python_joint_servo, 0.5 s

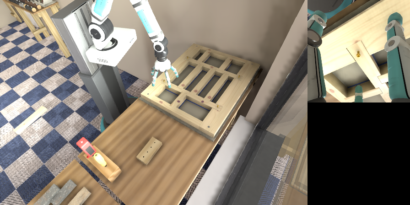R joints -1 25 133 0 22 11, 432 8 91, 0 0 -100, 98 -17 0, 158, tips 0 -90 146, 83 -27 150, 52 72 147, -52 72 147, -86 -28 147. Torso joints 732. Base. Camera 782 -794 900, -32 55 -77, 92 37 -11
arm.servo_j([-0.017, 0.433, 2.324, 0.007, 0.383, 0.184])
arm.gripper.move(0.158)
arm.move_thumb(0.000, -0.090, 0.146)
arm.move_index(0.083, -0.027, 0.150)
arm.move_middle(0.052, 0.072, 0.147)
arm.move_ring(-0.052, 0.072, 0.147)
arm.move_little(-0.086, -0.028, 0.147)
torso.move(0.732)
base.move(0.000, 0.000, 0.000)

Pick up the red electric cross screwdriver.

arm.servo_j([-0.003, 0.359, 2.346, 0.003, 0.417, 0.175])
arm.gripper.move(0.143)
arm.move_thumb(0.000, -0.077, 0.147)
arm.move_index(0.075, -0.025, 0.147)
arm.move_middle(0.046, 0.064, 0.147)
arm.move_ring(-0.047, 0.065, 0.147)
arm.move_little(-0.076, -0.025, 0.147)
